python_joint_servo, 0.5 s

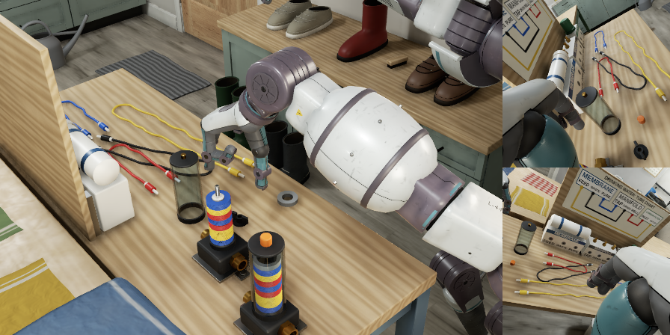R joints 149 86 -60 131 -83 108 -127, 451 -401 344, 0 0 -100, 99 -16 0, 119, tips 21 -14 152, 30 130 154, 6 130 155. L joints 123 27 -67 94 85 -75 7, 770 -72 181, 1 1 -100, -51 86 0, 62, tips 22 -2 153, 22 -114 155, 9 -54 93. Torso joints 314. Camera 1127 786 859, -34 -74 -59, -89 45 -5
right.servo_j([2.607, 1.503, -1.050, 2.289, -1.445, 1.885, -2.225])
right.gripper.move(0.119)
right.move_thumb(0.021, -0.014, 0.152)
right.move_index(0.030, 0.130, 0.154)
right.move_middle(0.006, 0.130, 0.155)
left.servo_j([2.140, 0.473, -1.174, 1.647, 1.479, -1.314, 0.117])
left.gripper.move(0.062)
left.move_thumb(0.022, -0.002, 0.153)
left.move_index(0.022, -0.114, 0.155)
left.move_middle(0.009, -0.054, 0.093)
torso.move(0.314)

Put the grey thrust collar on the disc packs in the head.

right.servo_j([2.608, 1.501, -1.049, 2.288, -1.445, 1.888, -2.224])
left.servo_j([2.072, 0.479, -1.237, 1.898, 1.342, -1.267, 0.359])
left.gripper.move(0.038)
left.move_thumb(0.023, -0.018, 0.145)
left.move_index(0.023, -0.099, 0.145)
torso.move(0.313)
